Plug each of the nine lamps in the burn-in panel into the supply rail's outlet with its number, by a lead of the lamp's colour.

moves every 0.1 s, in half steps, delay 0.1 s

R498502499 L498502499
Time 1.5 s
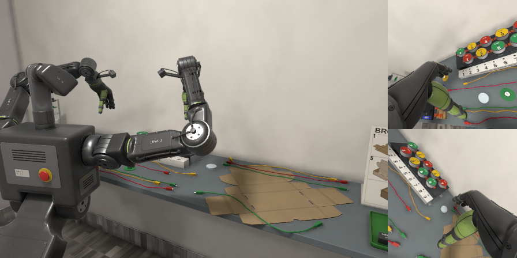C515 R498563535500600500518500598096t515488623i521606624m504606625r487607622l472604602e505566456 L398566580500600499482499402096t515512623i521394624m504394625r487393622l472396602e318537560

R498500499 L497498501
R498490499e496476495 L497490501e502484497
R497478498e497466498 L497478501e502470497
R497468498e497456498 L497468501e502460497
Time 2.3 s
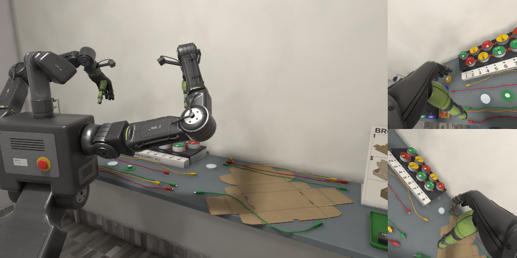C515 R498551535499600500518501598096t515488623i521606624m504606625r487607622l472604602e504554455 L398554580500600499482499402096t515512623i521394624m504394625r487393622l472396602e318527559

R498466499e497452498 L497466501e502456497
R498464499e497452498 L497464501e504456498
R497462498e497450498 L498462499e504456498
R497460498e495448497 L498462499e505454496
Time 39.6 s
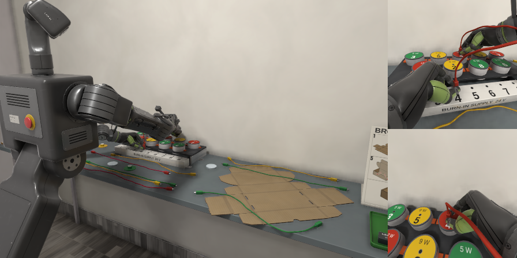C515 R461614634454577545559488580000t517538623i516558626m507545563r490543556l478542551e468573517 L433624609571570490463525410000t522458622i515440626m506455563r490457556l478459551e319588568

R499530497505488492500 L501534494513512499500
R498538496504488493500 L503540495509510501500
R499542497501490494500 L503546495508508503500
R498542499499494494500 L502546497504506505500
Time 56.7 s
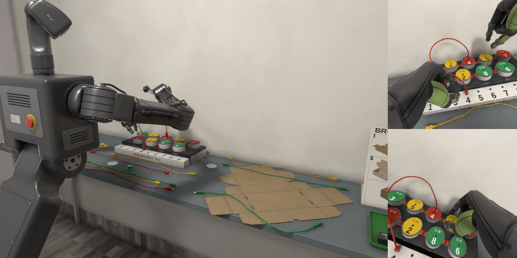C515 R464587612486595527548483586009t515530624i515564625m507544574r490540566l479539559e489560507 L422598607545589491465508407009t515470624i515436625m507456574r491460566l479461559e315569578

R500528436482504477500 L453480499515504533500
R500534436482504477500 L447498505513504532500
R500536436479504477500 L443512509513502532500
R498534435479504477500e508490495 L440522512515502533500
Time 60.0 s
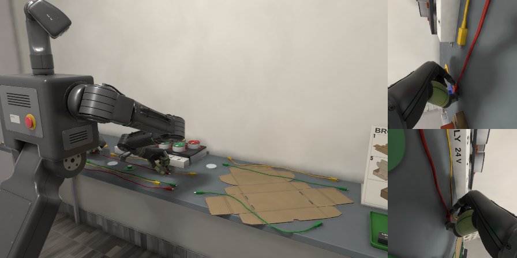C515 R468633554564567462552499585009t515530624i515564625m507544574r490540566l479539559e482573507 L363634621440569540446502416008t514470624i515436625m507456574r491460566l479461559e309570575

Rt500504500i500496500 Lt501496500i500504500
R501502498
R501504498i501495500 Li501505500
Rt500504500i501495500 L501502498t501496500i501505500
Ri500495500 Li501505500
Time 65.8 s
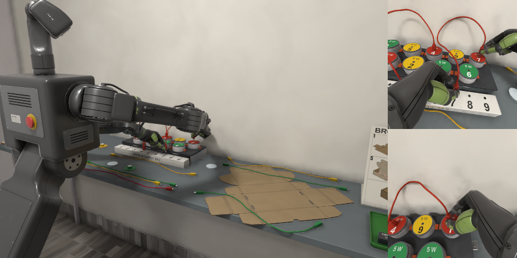C515 R500609613452574548570499572001t515535624i516558626m507545563r490543556l478542551e497561497 L464618591568573490487498401001t516464624i516442626m507455563r490457556l478458551e351587571

hold
hold
R499506497503500502500 L498508496508500498500
R500510496506500501500 L496516495515500495500
R500512496 L498516496510500495500t500493498m500500501r500500501
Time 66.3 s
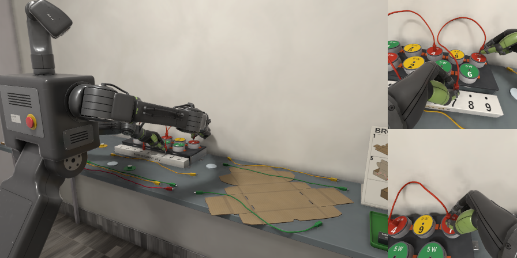C515 R500609613451572549570499572001t515535624i516558626m507545563r490543556l478542551e497561497 L464619591568573493487502401001t516464624i516442626m507455563r490457556l478458551e351588570

R498510499 L498514499
R496512500 L498512499
R496512500 L498512499
R498508499
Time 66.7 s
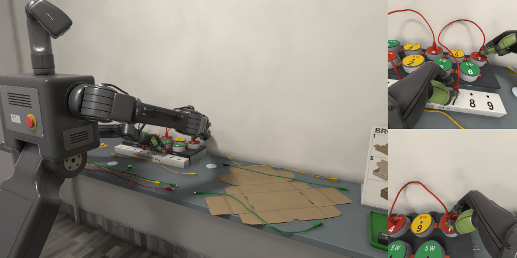C515 R500612613451572550570498572001t515535624i516558626m507545563r490543556l478542551e496563496 L464621591570572495487505401001t516464624i516442626m507455564r490457557l478458551e350590568

Ri502491497l501500500 Lt499491497i501510496m500500499r500500499
Rt501510497i502490496 Lt500489497i502512496
Rt501512496i502488495 Lt500488496i502513495
Rt501513495i502487495 Lt500486495i502515494
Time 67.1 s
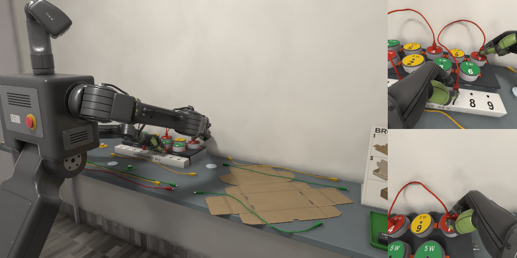C515 R501612613451572550570498571001t516535624i516557626m507545563r490543556l478542551e496564496 L464622591570572495487505401001t516464624i516442626m507455563r490457556l478458551e350591568

Rt501515495i502485495 Lt500484495i502516494
Rt501516494i503484494 Lt501484494i503517493
hold
Rt501519493i503480492 Lt501481493i504520492
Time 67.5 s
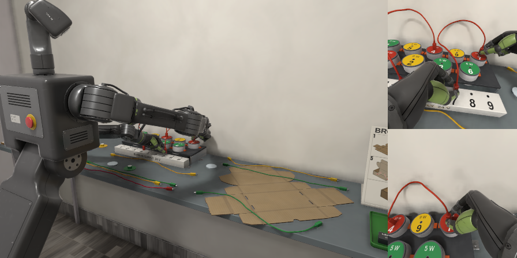C515 R500612613451572550570498571000t516536624i517557626m507545563r490543556l478542551e496564496 L464622591570572495487505401000t516464624i516443626m507455563r490457556l478458551e350591568

R497504498502498497500t502524490i503475488 L500506500501502503500t502475489i504525488
R495508497503496492500t502525489i504474487 L500508500504504505500i502526487
R495516497504492490500 L499514502508506503500t504474488
R495524497505490492500 L496526502509510501500t508475489
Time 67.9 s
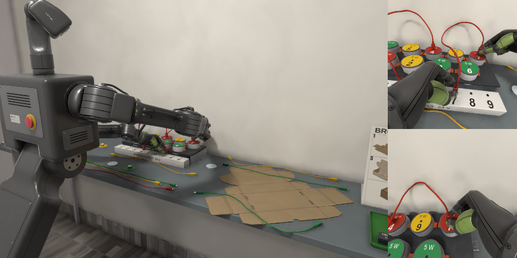C515 R500612612453572550568494573000t516537623i516557625m507545563r490543556l478542551e496564496 L464621591569572495485507401000t511464623i517444625m507455563r490457556l478458551e350590568

R494532499505488492500 L494536501508510503500t509473489i505524489
R494540499505488492500i505473487m500500499 L496540502508510503500i504523489
R494540499 L497536501
R496530500 L498530499t500473489i505525488
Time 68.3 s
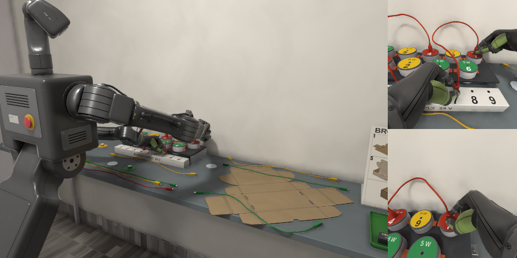C515 R500614612453572552562485577000t518538623i516558626m507545563r490543556l478542551e494569496 L464623591569572495478514404000t519464624i517444625m507455563r490457556l478458551e349591568

R497520501490506505500 L501518498492492505500e508494505
R499510502485512512500e515452507 L501508498485484505500
R500508500489510510500e511462505 L501506498488488504500
L501508498493496503500
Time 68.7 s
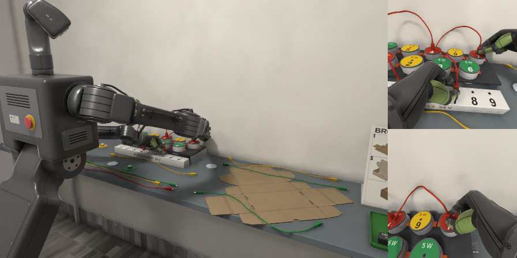C515 R500613612453572551567492574000t517537623i517558626m507545562r490543556l478542551e495565496 L464623591569573495484508402000t518464624i516444625m507455563r490457556l478458551e350590569

Lt502474488
R497510498498500499500
hold
hold
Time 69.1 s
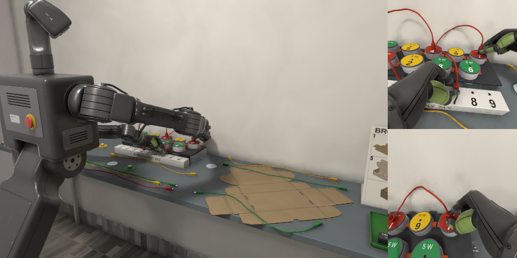C515 R500613612453572551568493573000t517538623i517558626m507545562r490543556l478542551e496564496 L464623591568573494485507401000t518464624i516443625m507455563r490457556l478458551e350590569

R497502501t502519493i503479491 L500502500500500500500t501480492i504520491
R496496502500500500500t501506498i501493498 L500498500t500493498i501507498
R495496504t500499500i500501500 L502496501t500501500i500499500
R495494504499500502500t501497500i501503500 L502494501498498499500t500503500i500497500
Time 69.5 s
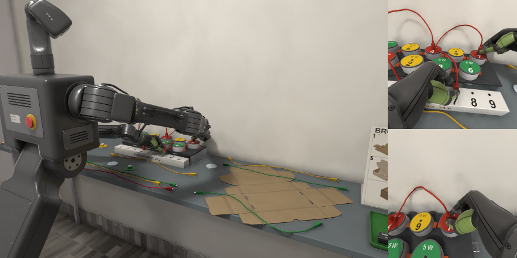C515 R500613613453572551568493573000t516536624i516558626m507545562r490543556l478542551e496563496 L464623592568573494485506401001t518464624i516443626m507455563r490457556l478458551e350590569

R495486504497500505500t500496500i500505500 L500486500496498500500t500505500i499495500
R496478502496500507500 L498478499491500499500t499505500i499494500m500502503r500501502l500501501
R497478501494500506500m500500501 L497480501490500501500t498503500i499496500m500501504r500502506l501502505
R498482499495500504500t499498500i499501500m500499505r500500503l500498504 L497484501492500502500m499501508r500501504l500501504
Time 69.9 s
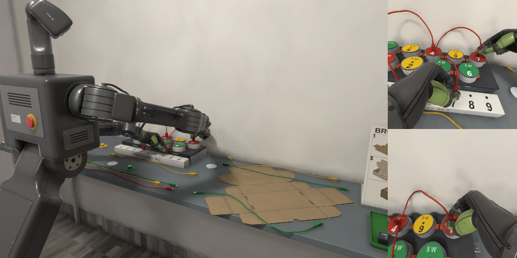C515 R500610614450572548568497573006t516532624i516563626m507545562r490543556l478542551e496562497 L464619592568573491485502401008t517470624i515437626m507456564r490458557l478459552e351588570

Rm500499506r500499504l500499504 Lr500501503l500501503
Rt499498501r500496505l501497504 Lm499500504r500500502l500500502
Rr500498505l501498503 Lm500500502
Rm499498504r500500504l501499503 Lm500500502r500500502
